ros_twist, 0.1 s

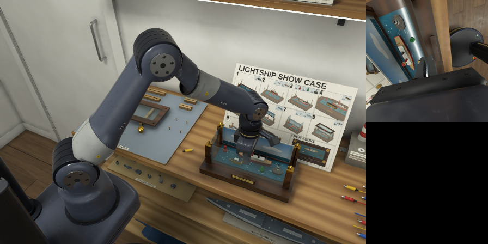R 424 -355 98, -1 0 -100, -100 -3 1, 7. Base. Camera -258 -539 877, 64 40 -66, 48 -88 -6

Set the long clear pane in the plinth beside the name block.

twist: {linear: {x: 0.000, y: 0.000, z: 0.000}, angular: {x: 0.00, y: 0.00, z: 0.00}}
gripper: {position: 0.012}
cmd_vel: {linear: {x: 0.000, y: 0.000}, angular: {z: 0.00}}
